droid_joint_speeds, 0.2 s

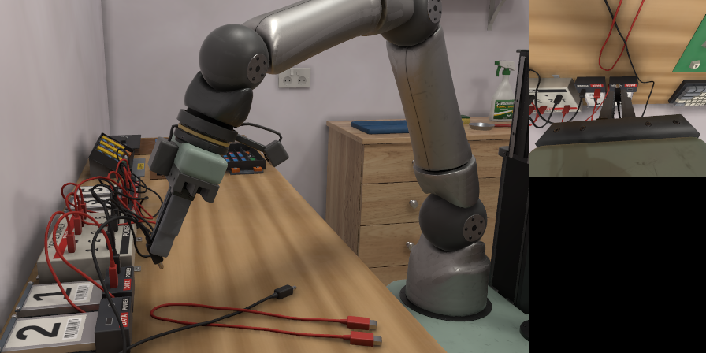R joints -13 16 22 91 -20 54 34, 553 263 104, 40 5 -92, -13 99 0, 11. Torso joints 304. Camera 538 867 335, -17 -95 -25, -99 17 0

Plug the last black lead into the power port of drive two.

[-0.25, 0.00, -0.28, 0.27, -0.73, -0.75, 0.76, 1.00, 0.000]
